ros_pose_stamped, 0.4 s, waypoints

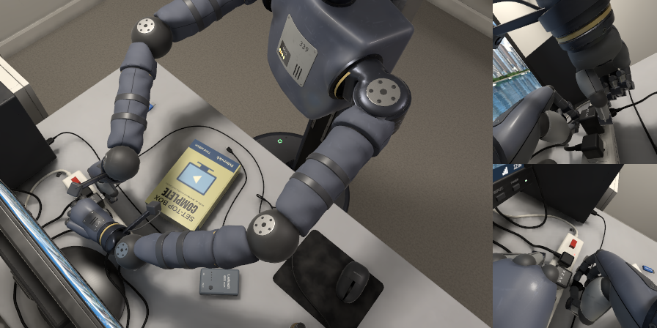R 623 14 48, 11 23 -97, 26 -94 -20, 3, tips 17 34 106, 19 58 108, 7 45 63, -10 43 56, -22 42 51. L 677 35 66, 19 -53 -82, -44 70 -56, 0, tips 10 -44 121, 20 -50 126, 6 -43 68, -10 -42 61, -22 -41 55. Base. Camera 565 522 1028, -27 -40 -88, -89 45 7
right_pose: {position: {x: 0.6230, y: 0.0135, z: 0.0475}, orientation: {x: -0.984, y: -0.124, z: -0.068, w: 0.111}}
right_gripper: {position: 0.0029}
right_thumb: {thumb_x: 0.0173, thumb_y: 0.0337, thumb_z: 0.1061}
right_index: {index_x: 0.0186, index_y: 0.0583, index_z: 0.1085}
right_middle: {middle_x: 0.0067, middle_y: 0.0448, middle_z: 0.0629}
right_ring: {ring_x: -0.0098, ring_y: 0.0433, ring_z: 0.0560}
right_little: {little_x: -0.0223, little_y: 0.0418, little_z: 0.0507}
left_pose: {position: {x: 0.6772, y: 0.0355, z: 0.0656}, orientation: {x: -0.246, y: 0.923, z: -0.295, w: 0.022}}
left_gripper: {position: 0.0000}
left_thumb: {thumb_x: 0.0103, thumb_y: -0.0444, thumb_z: 0.1213}
left_index: {index_x: 0.0205, index_y: -0.0500, index_z: 0.1255}
left_middle: {middle_x: 0.0063, middle_y: -0.0435, middle_z: 0.0679}
left_ring: {ring_x: -0.0104, ring_y: -0.0415, ring_z: 0.0605}
left_little: {little_x: -0.0215, little_y: -0.0405, little_z: 0.0550}
base: {forward: 0.0000, left: 0.0000, turn_left: 0.000}

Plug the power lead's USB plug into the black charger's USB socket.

right_pose: {position: {x: 0.6251, y: 0.0154, z: 0.0474}, orientation: {x: -0.987, y: -0.091, z: -0.075, w: 0.105}}
right_gripper: {position: 0.0000}
right_thumb: {thumb_x: 0.0183, thumb_y: 0.0402, thumb_z: 0.1019}
right_index: {index_x: 0.0203, index_y: 0.0503, index_z: 0.1044}
right_middle: {middle_x: 0.0067, middle_y: 0.0443, middle_z: 0.0632}
right_ring: {ring_x: -0.0099, ring_y: 0.0435, ring_z: 0.0559}
right_little: {little_x: -0.0220, little_y: 0.0418, little_z: 0.0507}
left_pose: {position: {x: 0.6750, y: 0.0339, z: 0.0642}, orientation: {x: -0.244, y: 0.923, z: -0.295, w: 0.020}}
left_thumb: {thumb_x: 0.0133, thumb_y: -0.0454, thumb_z: 0.1213}
left_index: {index_x: 0.0201, index_y: -0.0491, index_z: 0.1251}
left_middle: {middle_x: 0.0063, middle_y: -0.0435, middle_z: 0.0687}
left_ring: {ring_x: -0.0105, ring_y: -0.0417, ring_z: 0.0604}
left_little: {little_x: -0.0211, little_y: -0.0406, little_z: 0.0550}
